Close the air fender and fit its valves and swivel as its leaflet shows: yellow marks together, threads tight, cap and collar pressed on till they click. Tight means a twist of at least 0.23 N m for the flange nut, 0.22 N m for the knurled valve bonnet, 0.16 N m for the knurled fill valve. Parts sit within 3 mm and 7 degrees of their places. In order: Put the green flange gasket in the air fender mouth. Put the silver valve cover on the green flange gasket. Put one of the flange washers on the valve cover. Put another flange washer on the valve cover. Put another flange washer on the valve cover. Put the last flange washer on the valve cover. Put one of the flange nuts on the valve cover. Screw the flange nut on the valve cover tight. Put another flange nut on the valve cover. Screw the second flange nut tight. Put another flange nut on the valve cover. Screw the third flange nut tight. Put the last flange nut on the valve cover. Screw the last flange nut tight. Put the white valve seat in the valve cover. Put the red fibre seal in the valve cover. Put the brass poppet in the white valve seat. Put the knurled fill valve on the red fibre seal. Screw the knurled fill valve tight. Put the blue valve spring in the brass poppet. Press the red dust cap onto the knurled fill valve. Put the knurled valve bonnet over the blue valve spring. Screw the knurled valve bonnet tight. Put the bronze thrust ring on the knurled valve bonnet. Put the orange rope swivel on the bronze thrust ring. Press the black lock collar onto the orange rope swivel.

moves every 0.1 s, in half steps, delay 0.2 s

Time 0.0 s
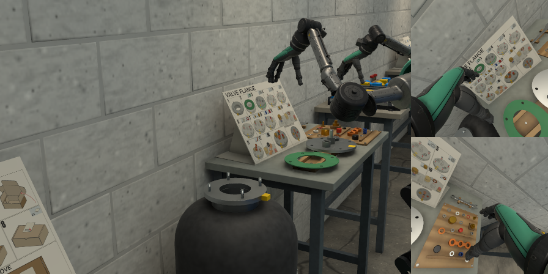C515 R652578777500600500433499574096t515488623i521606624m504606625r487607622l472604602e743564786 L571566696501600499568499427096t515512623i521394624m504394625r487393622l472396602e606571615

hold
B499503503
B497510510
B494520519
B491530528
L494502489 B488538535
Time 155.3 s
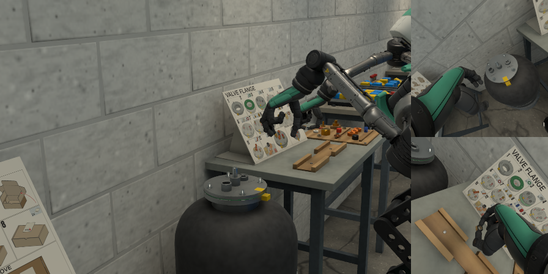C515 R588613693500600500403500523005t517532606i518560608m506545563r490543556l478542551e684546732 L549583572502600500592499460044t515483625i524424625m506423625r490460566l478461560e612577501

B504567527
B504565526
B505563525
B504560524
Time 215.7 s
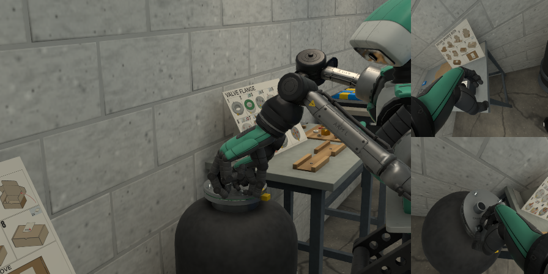C515 R523634592495600497449500586012t517528606i517567608m507544574r490540566l478539560e581547635 L515583466501600501599499484044t515483625i524424625m506423625r490460566l478461560e594577413

Rt500497500i500495500
Ri500495500
Rt500503498i500496498
Rt502515493i503487492m500500498r500500497l501500498
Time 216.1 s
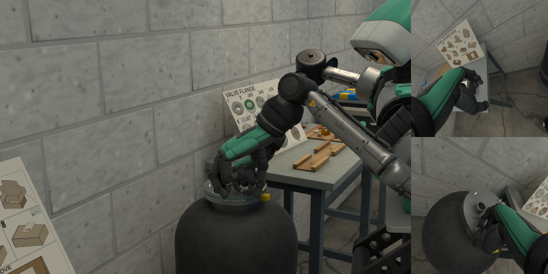C515 R524634592495600497449500586006t518531607i518561608m507544574r490540566l478539560e581547635 L516583467501600501599499484044t515483625i524424625m506423625r490460566l478461560e594577413

Rt503523487i505480485m500500497
Rt503524486i505478483m500500497r500500497l501500497
R500500500500504500500t503525485i505476482m500500497r500500497l501500497
R500500500500520500500m500500497
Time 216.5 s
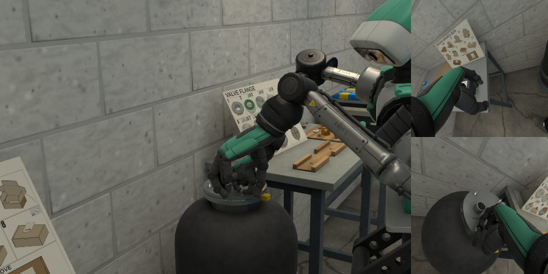C515 R524634593495600497449500586005t518532606i520560608m507544572r490540564l479539558e581547635 L516583467501600501599499484044t515483625i524424625m506423625r490460566l478461560e594577413

R500500500500538500500t503525484i506475481m500500497r500500497l500500498
R500500500502548500500m500500497r500500497l500500498
R500502500502548500500
R500502500500548500500m500500497r500501497l500501498
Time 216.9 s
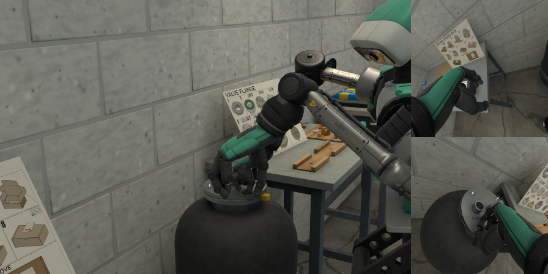C515 R524634592494600497461500592004t518533607i518560609m507544568r490540561l479539555e579548633 L516583466501600501599499484044t515483625i524424625m506423625r490460566l478461560e594577413

R500502500500546500500
R500502500500530500500i506475480m500500497l500501498
hold
R500502502500502500500m500501498r500501499l500501499
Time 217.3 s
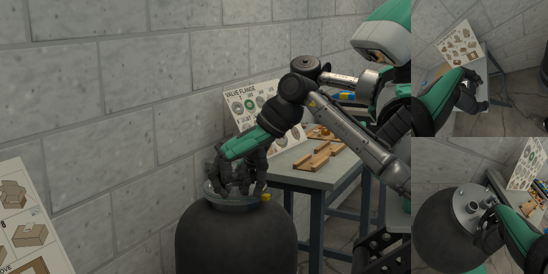C515 R524634592494600500494500600004t517533607i518560609m507544565r490541558l479540553e575551628 L516583466501600501599499484044t515483625i524424625m506423625r490460566l478461560e594577413

hold
R500502502500502500500
R500502502500508500500r500501499
R500502502500516498500
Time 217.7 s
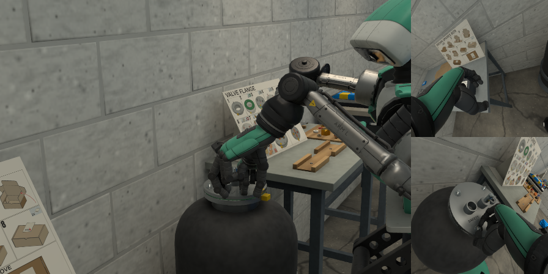C515 R524634592493600500499500600004t517533607i518560609m507545563r490542557l478541551e574552627 L516583467501600501599499484044t515483625i524424625m506423625r490460566l478461560e594577413

R500502502500520498500
R500502502500520500500
R500502502500520500500
R500502502500520500500
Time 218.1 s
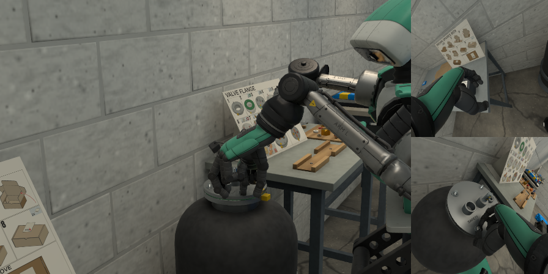C515 R524634592494600501508500600005t517533607i518560609m507545563r490542556l478541551e573553626 L516583466501600501599499484044t515483625i524424625m506423625r490460566l478461560e594577413

R500502502500520500500
R500502502500520500500
R500502502500520500500
R500502502500520500500
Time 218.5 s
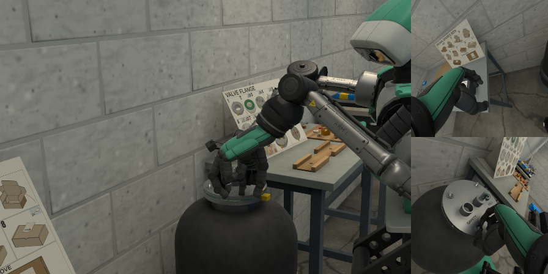C515 R524634592494600501521500598005t517533607i518560609m507545563r490542556l478541551e572554624 L516583466501600501599499484044t515483625i524424625m506423625r490460566l478461560e594577413

R500502502500520500500
R500502502500522500500e494502489
R500502502500522500500
R500502502500520500500
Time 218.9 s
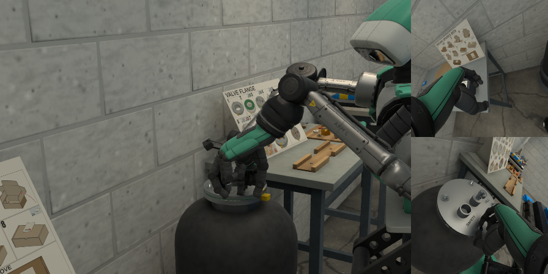C515 R524634592494600502534500594005t517533607i518560609m507545563r490542556l478541551e571556623 L516583466501600501599499484044t515483625i524424625m506423625r490460566l478461560e594577413

R500502502500520500500
R500502502500522500500
R500502502500522498500
R500502502500522498500
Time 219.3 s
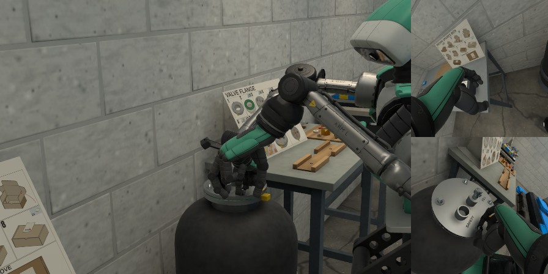C515 R524634592494600503547500588005t516533607i518560609m507545563r490542556l478541551e570556621 L516583466501600501599499484044t515483625i524424625m506423625r490460566l478461560e594577413

R500502502498520500500
R500502502498520500500
R502502502500522500500
R502502500500520500500
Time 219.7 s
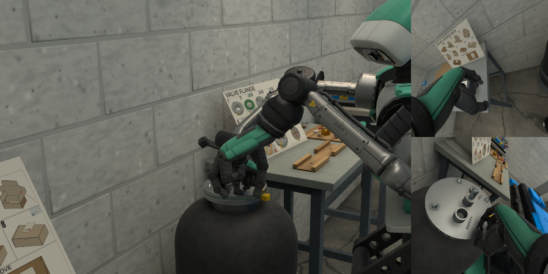C515 R523634592495600504559500581005t515533607i518560609m507545563r490542556l478541551e570558620 L516583466501600501599499484044t515483625i524424625m506423625r490460566l478461560e594577413

R502502500500514500500
hold
hold
hold
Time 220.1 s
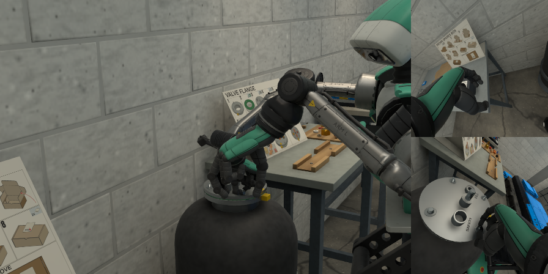C515 R523634592495600505568500573005t514533607i519561610m507545563r490542556l478541551e569559619 L515583467501600501599499484044t515483625i524424625m506423625r490460566l478461560e594577413

R502502500500508500500
R502502500500514500500
R502502500500516500500t509525483r499501500
R502502500500514500500
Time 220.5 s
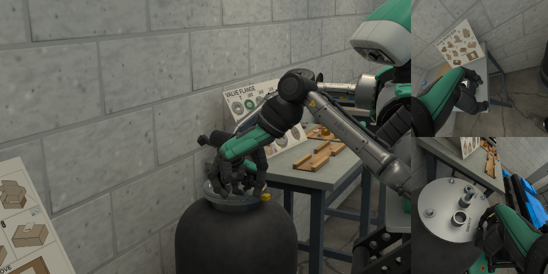C515 R523634592495600505570500571005t513533607i519561610m507545563r490542556l478541551e569559619 L515583467501600501599499484044t515483625i524424625m506423625r490460566l478461560e594577413

R502502500500510500500
hold
hold
R502502500498508498500
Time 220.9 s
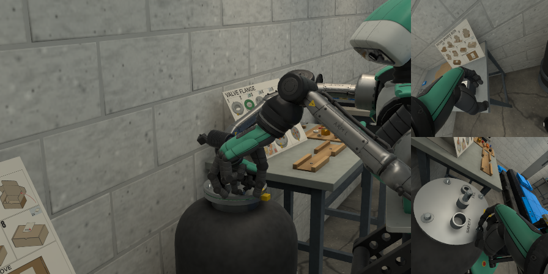C515 R523634592495600505575500566005t513533607i519561610m507545563r490543556l478541551e569560619 L515583467501600501599499484044t515483625i524424625m506423625r490460566l478461560e594577413

R502502500498514498500
R502502500500518500500
R502502500500516500500
R502502498500512500500
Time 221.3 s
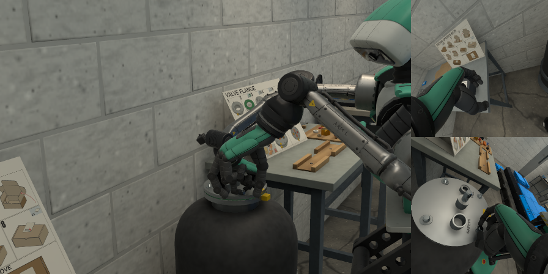C515 R523634592497600505579500562005t512533607i519561610m507545563r489543556l478541551e569561618 L515583467501600501599499484044t515483625i524424625m506423625r490460566l478461560e594577413

Rt512525482
hold
hold
R504502499498508500500
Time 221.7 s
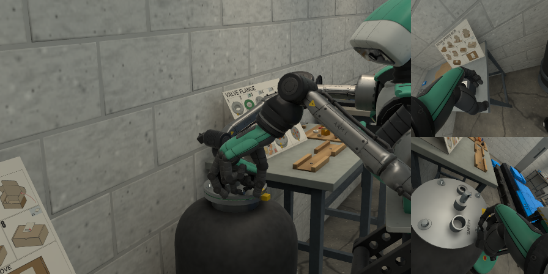C515 R523634592496600506582500557005t511533607i519561610m507545563r489543556l478541551e569561618 L515583467501600501599499484044t515483625i524424625m506423625r490460566l478461560e594577413

R504502499498514500500t513526482
R502502498500516500500
R502502498500516500500
hold
hold
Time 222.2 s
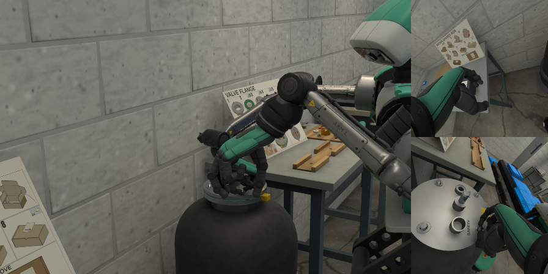C515 R523634593497600506585500552005t512533607i519561610m507545563r489543556l478541551e569562618 L515583467501600501599499484044t515483625i524424625m506423625r490460566l478461560e594577413

Rt510521487i503479485
R504502499500498498500t504508497i501492496
R504502499500492500500t499500500i500501500
R502502498500486500500t499499500
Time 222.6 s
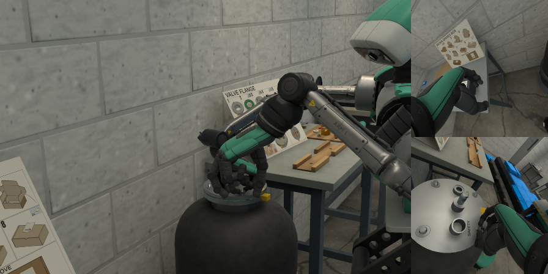C515 R523634593497600506587500549005t514532607i519561610m507545563r489543556l478541551e569562618 L515583467501600501599499484044t515483625i524424625m506423625r490460566l478461560e594577413

R502502498500476500500t498498500i499503500
R502502500500462500500t499497500i499503500
R502500500500450500500t500494501i499507499m500500502r500499501l500499501
R502500500500446500500t503494500i499505499m500499506r500500503l500499504
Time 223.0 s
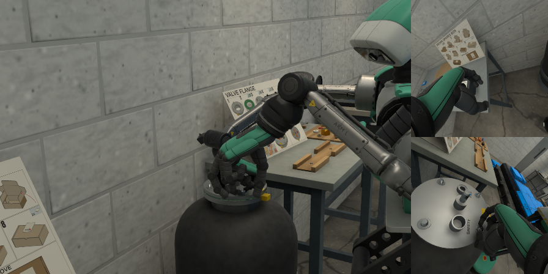C515 R523634592496600505580500560008t513531607i519562610m507545563r489543556l478541551e569562618 L516583467501600501599499484044t515483625i524424625m506423625r490460566l478461560e594577413

R502500500500462500500t504498499i499503499m500498507r500498506l500499503
Ri499500499m500499507r500499503l501499506
Rt502502499m499500506r501497504
Ri500499499r501498504l501499504
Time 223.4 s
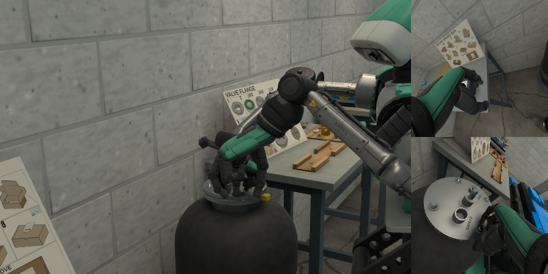C515 R524634592495600504558500582015t515525607i518568609m507543569r490542560l478540555e570559620 L516583467501600501599499484044t515483625i524424625m506423625r490460566l478461560e594577413

Rt501501500
Rm500500501r500500502
R500498500
Rr499501501
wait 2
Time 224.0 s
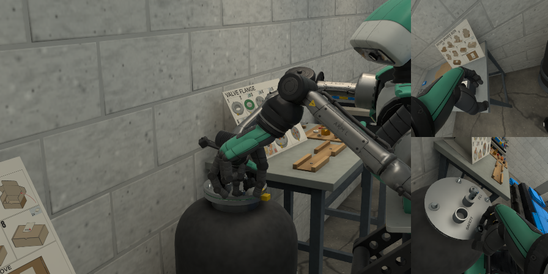C515 R524634592495600504558500582013t517527607i518567608m506543574r490539565l479539559e570558620 L516583467501600501599499484044t515483625i524424625m506423625r490460566l478461560e594577413

Rt500505500i500495500
hold
Ri500495500
Rt500498500i500495500
Ri500495500
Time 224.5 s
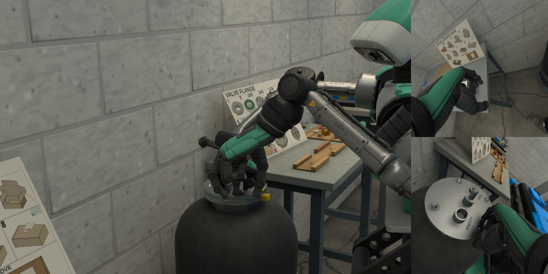C515 R523634592495600504558500582007t517531607i518563608m506543574r490540566l479539559e570558620 L516583467501600501599499484044t515483625i524424625m506423625r490460566l478461560e594577413

Ri500495500
Rt501504498i501496498
Rt502515493i503487492m500500498r500501498l500501498
Rt503523488i505481486m500500497r500500497l501500497
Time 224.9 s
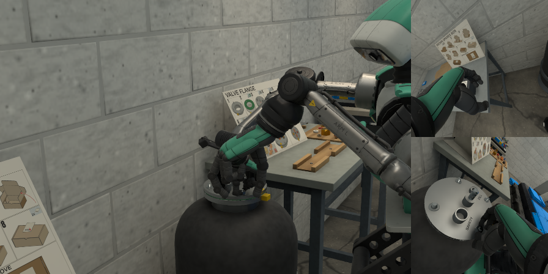C515 R524634592495600504558500581008t517529607i518559609m506543574r490540566l479539559e570558620 L516583467501600501599499484044t515483625i524424625m506423625r490460566l478461560e594577413

Rt502521489m500500497l501500497
Rt502523487i503477484m500500497r500500497l501501498
Rt504525484i505475481m500500497r500500497l501501498
Ri506475481m500500497l500500498
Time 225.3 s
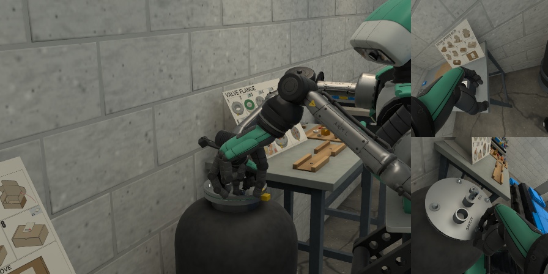C515 R523634592495600504558500582005t516532606i518560609m506543571r490540563l479539556e570558620 L515583467501600501599499484044t515483625i524424625m506423625r490460566l478461560e594577413

Rm500500497r500500497l500500498
Ri505475480m500500497l500500498
R502500498500508500500
R502500498500518500500m500500497r500501498l500501498
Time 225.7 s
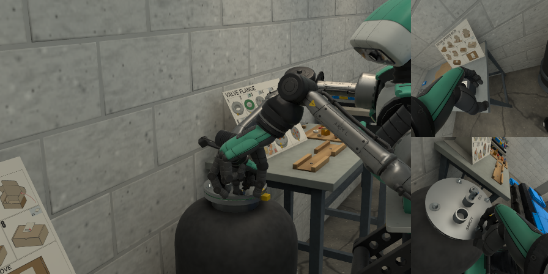C515 R523634592495600504558500582004t517532607i519560609m506543567r490540560l479540554e570558620 L516583467501600501599499484044t515483625i524424625m506423625r490460566l478461560e594577413

R502502498500526500500
R502502498498530500500
R502502498498524500500m500501499r500501499l500501499
R502502498500514498500
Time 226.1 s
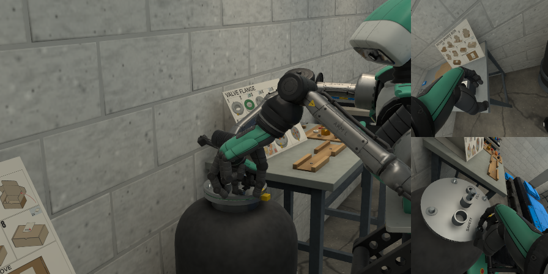C515 R523634592495600505567500574004t515533607i519560609m506543564r490541557l478541552e570559620 L515583467501600501599499484044t515483625i524424625m506423625r490460566l478461560e594577413

hold
Rt508525483m500501499r500501499
hold
R504502499498504500500
